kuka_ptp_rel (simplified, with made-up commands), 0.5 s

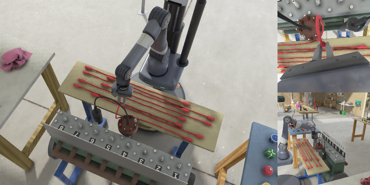R joints 12 17 89 7 60 -27, 505 -73 154, 27 5 -96, 20 -98 0, 16. Torso joints 375. Base. Camera 1100 217 1419, -47 -15 -87, -37 93 4

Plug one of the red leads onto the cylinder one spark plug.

PTP_REL {A1 -12.99, A2 -6.08, A3 11.30, A4 -12.70, A5 -20.20, A6 34.33}
GRIP(0.0)
